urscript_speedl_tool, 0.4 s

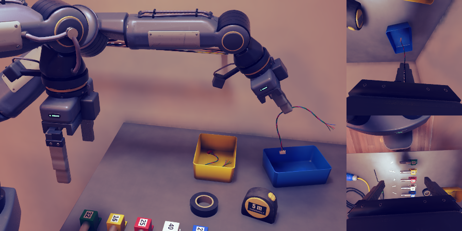R -165 397 557, 0 100 0, 14 0 99, 110. L 252 432 788, 60 80 7, 11 -17 98, 2. Camera 629, 0 50 87, 100 0 0

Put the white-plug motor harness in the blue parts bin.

speedl(in_tool([0.000, 0.000, 0.000, 0.00, 0.00, 0.00]), a=5) # right
rq_move(0) # right
speedl(in_tool([0.093, 0.021, 0.073, -0.14, -0.05, -0.01]), a=5) # left
rq_move(255) # left
